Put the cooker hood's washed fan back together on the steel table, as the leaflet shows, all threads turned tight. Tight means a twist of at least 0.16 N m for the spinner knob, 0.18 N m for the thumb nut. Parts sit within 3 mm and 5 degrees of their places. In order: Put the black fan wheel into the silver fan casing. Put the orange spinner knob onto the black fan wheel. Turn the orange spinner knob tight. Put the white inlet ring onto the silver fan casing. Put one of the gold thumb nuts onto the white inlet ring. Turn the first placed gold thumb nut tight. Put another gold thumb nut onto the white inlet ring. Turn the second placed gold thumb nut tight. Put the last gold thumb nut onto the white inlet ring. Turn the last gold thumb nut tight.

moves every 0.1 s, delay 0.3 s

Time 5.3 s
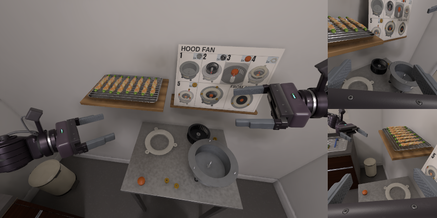C544 R550561316411534530530493595110e627579232 L454583316580522556560486421110e399611217 E500544

hold
R500499499
R500501501499501500500
R499502503498502501500
R498504506497503501500e499503504
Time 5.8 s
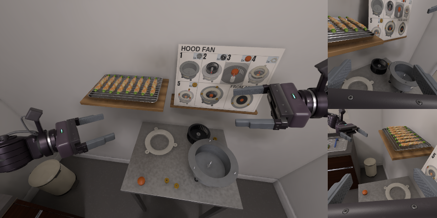C544 R549560316411534530530493595110e627578232 L454582315580522556560486421110e399611217 E500544

R498506508496504501500e499503506
R498508511495505501500e499503506
R498511513493506502500e498504507
R497513514492507502500e498505508
R495515516492508502500e497507509
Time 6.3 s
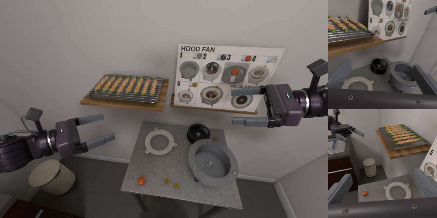C544 R549562318412534532533497594110e627579234 L454582315580522556560486421110e399611217 E500544

R494517518491509502500e497506511
R493519519489510502500e497504512
R492522519488510501500e497505513
R491524519489511501500e496505515
R489526519488511501500e496505515
